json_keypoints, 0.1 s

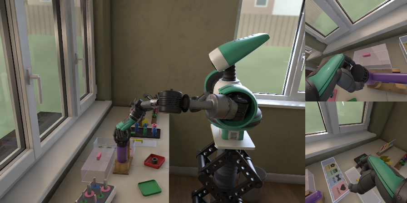R 539 -183 954, 39 32 -86, 64 -77 1, 36, tips 15 11 124, 15 82 125, 6 43 74, -10 40 66, -21 39 59. L 563 95 944, 0 1 -100, -84 -54 -1, 34, tips 16 -13 124, 15 -79 125, 6 -45 63, -10 -43 56, -22 -42 51. Base. Camera 274 1235 1563, 11 -94 -32, -99 -13 4
{"right": {"points": [491.4, -221.1, 1057.1, 520.5, -161.1, 953.4, 556.6, -204.6, 953.8], "thumb": [14.6, 11.4, 124.3], "index": [14.7, 82.2, 125.2], "middle": [6.3, 43.5, 73.9], "ring": [-9.7, 40.0, 65.8], "little": [-21.1, 39.3, 59.4]}, "left": {"points": [562.8, 94.3, 1063.8, 540.3, 80.4, 943.6, 585.8, 109.7, 943.9], "thumb": [16.3, -12.7, 124.4], "index": [14.7, -78.8, 125.4], "middle": [6.4, -44.8, 62.8], "ring": [-10.5, -42.6, 55.7], "little": [-22.1, -41.9, 50.6]}, "base": [0.0, 0.0, 0.000]}

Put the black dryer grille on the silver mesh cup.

{"right": {"points": [492.0, -221.0, 1057.2, 521.0, -161.0, 953.4, 557.2, -204.6, 953.8], "thumb": [14.6, 11.7, 124.3], "index": [14.7, 82.4, 125.2], "middle": [6.4, 43.5, 74.0], "ring": [-9.8, 39.9, 65.8], "little": [-20.9, 39.4, 59.5]}, "left": {"points": [562.2, 97.0, 1060.3, 543.0, 95.9, 940.3, 582.1, 98.3, 940.4], "thumb": [16.1, -30.8, 122.4], "index": [17.0, -60.4, 122.3], "middle": [6.5, -44.6, 62.5], "ring": [-10.7, -42.9, 55.6], "little": [-21.3, -41.1, 51.3]}, "base": [0.0, -0.1, 0.000]}
